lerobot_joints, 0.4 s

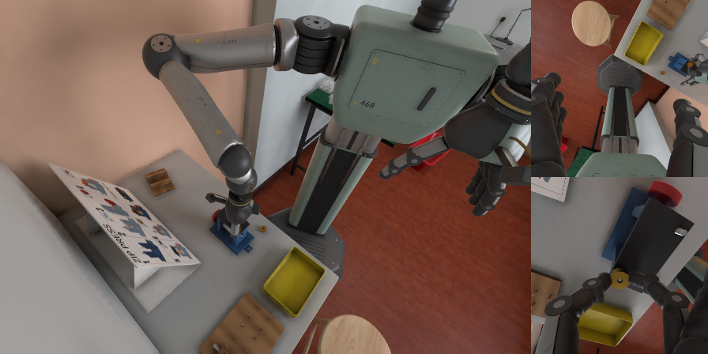R joints 83 63 -111 123 -68 -17 -39, 376 -300 867, 0 0 -100, -99 -11 0, 17, tips 0 -18 145, 23 98 133, 0 17 146, -23 97 134. L joints 137 19 -97 108 -84 45 -91, 409 39 1276, 0 0 -100, 0 -100 0, 126, tips 0 76 145, 23 -74 147, 0 -74 147, -23 -74 147. Torso joints 802. Base. Camera 746 -195 1560, -65 -9 -75, -28 95 13
{"right_j1.pos": 82.9, "right_j2.pos": 63.0, "right_j3.pos": -110.7, "right_j4.pos": 123.0, "right_j5.pos": -68.4, "right_j6.pos": -17.1, "right_j7.pos": -39.2, "right_grip.pos": 13, "right_thumb_x.pos": 0.0, "right_thumb_y.pos": -17.6, "right_thumb_z.pos": 144.8, "right_index_x.pos": 23.0, "right_index_y.pos": 98.0, "right_index_z.pos": 133.1, "right_middle_x.pos": 0.0, "right_middle_y.pos": 17.0, "right_middle_z.pos": 146.3, "right_ring_x.pos": -23.0, "right_ring_y.pos": 96.9, "right_ring_z.pos": 134.1, "left_j1.pos": 137.4, "left_j2.pos": 18.7, "left_j3.pos": -97.1, "left_j4.pos": 108.3, "left_j5.pos": -83.9, "left_j6.pos": 45.2, "left_j7.pos": -90.7, "left_grip.pos": 100, "left_thumb_x.pos": 0.0, "left_thumb_y.pos": 75.7, "left_thumb_z.pos": 144.9, "left_index_x.pos": 23.0, "left_index_y.pos": -74.1, "left_index_z.pos": 146.5, "left_middle_x.pos": 0.0, "left_middle_y.pos": -74.1, "left_middle_z.pos": 146.5, "left_ring_x.pos": -23.0, "left_ring_y.pos": -74.1, "left_ring_z.pos": 146.5, "t1.pos": 801.7, "forward.pos": 0.0, "left.pos": 0.0, "turn_left.pos": 0.0}

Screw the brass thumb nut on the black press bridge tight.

{"right_j1.pos": 80.8, "right_j2.pos": 63.5, "right_j3.pos": -107.9, "right_j4.pos": 122.6, "right_j5.pos": -69.3, "right_j6.pos": -17.0, "right_j7.pos": 8.6, "right_grip.pos": 2, "right_thumb_x.pos": 0.0, "right_thumb_y.pos": -1.2, "right_thumb_z.pos": 137.2, "right_index_x.pos": 23.0, "right_index_y.pos": 88.6, "right_index_z.pos": 140.2, "right_middle_x.pos": 0.0, "right_middle_y.pos": -7.9, "right_middle_z.pos": 134.5, "right_ring_x.pos": -23.0, "right_ring_y.pos": 88.3, "right_ring_z.pos": 140.2, "left_j1.pos": 137.5, "left_j2.pos": 18.7, "left_j3.pos": -97.1, "left_j4.pos": 108.3, "left_j5.pos": -83.9, "left_j6.pos": 45.2, "left_j7.pos": -90.8, "left_grip.pos": 100, "left_thumb_x.pos": 0.0, "left_thumb_y.pos": 75.7, "left_thumb_z.pos": 144.9, "left_index_x.pos": 23.0, "left_index_y.pos": -74.1, "left_index_z.pos": 146.5, "left_middle_x.pos": 0.0, "left_middle_y.pos": -74.1, "left_middle_z.pos": 146.5, "left_ring_x.pos": -23.0, "left_ring_y.pos": -74.1, "left_ring_z.pos": 146.5, "t1.pos": 801.3, "forward.pos": 0.0, "left.pos": 0.0, "turn_left.pos": 0.0}
